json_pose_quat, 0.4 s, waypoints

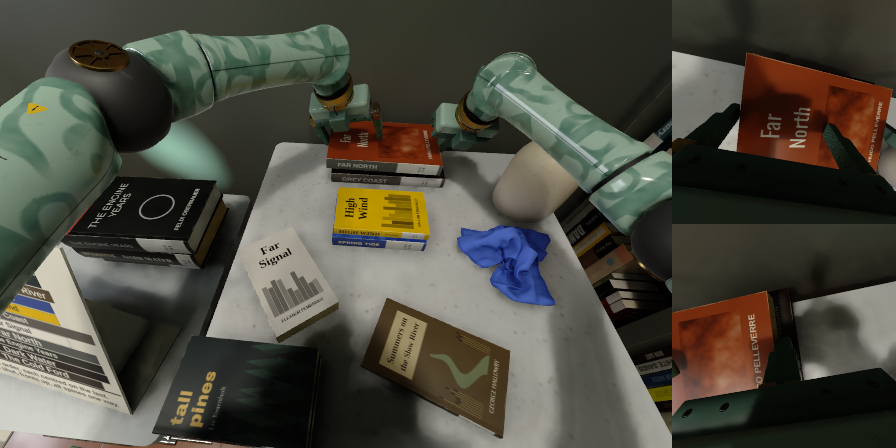R 774 -145 816, 46 16 -87, 13 -99 -11, 0. L 760 55 831, 36 -23 -90, -2 -97 24, 110. Base. Head 9 52. Camera 223 10 1193, 61 9 -78, 15 -99 0
{"right": {"position": [0.774, -0.145, 0.816], "rotation": [0.068, -0.967, -0.048, -0.242], "gripper": 0.000}, "left": {"position": [0.760, 0.055, 0.831], "rotation": [0.120, 0.976, 0.010, 0.183], "gripper": 0.110}, "base": [0.000, 0.000, 0.000], "head": [0.150, 0.900]}

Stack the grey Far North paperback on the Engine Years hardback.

{"right": {"position": [0.772, -0.132, 0.819], "rotation": [0.085, -0.965, -0.053, -0.244]}, "left": {"position": [0.757, 0.045, 0.833], "rotation": [0.136, 0.973, 0.006, 0.184]}, "base": [-0.006, 0.015, 0.030]}
